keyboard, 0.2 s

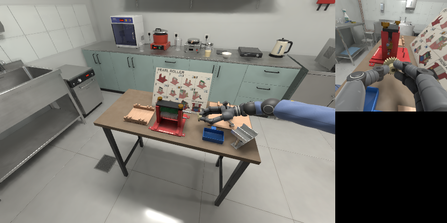R 220 556 627, -90 39 18, 20 0 98, 9, tips 0 -15 175, 15 14 177, -15 19 177. Base. Head 2 39. Camera 649, 0 63 78, 100 1 0

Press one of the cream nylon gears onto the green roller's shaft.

> a21 f3 s10 i2 e3 j8 x9 thumb 0 -1 1 index 0 1 1
